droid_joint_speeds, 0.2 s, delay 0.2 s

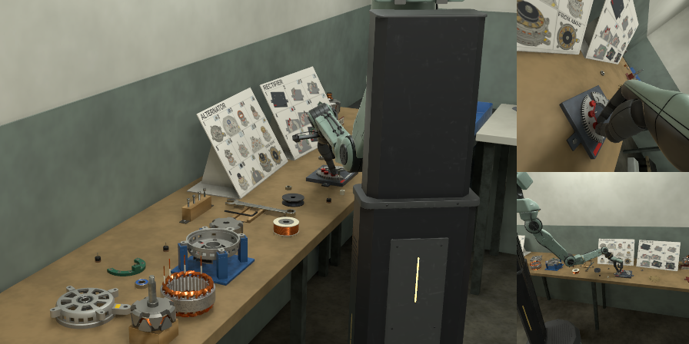R joints -9 27 72 -27 -64 19, 768 27 48, 4 -26 -96, 98 -17 9, 0, tips 18 46 149, 22 65 151, 8 52 77, -13 51 68. Torso joints 725. Base. Camera -1744 479 884, 95 -8 -32, -8 -100 0

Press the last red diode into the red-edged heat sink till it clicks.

[0.00, 0.00, 0.00, 0.00, 0.00, 0.00, 0.87, 0.005, -0.028, 0.000, -0.004, 0.043, -0.001, 0.000, 0.004, 0.029, 0.000, -0.001, 0.022, 0.000, 0.000, 0.000, 0.00]
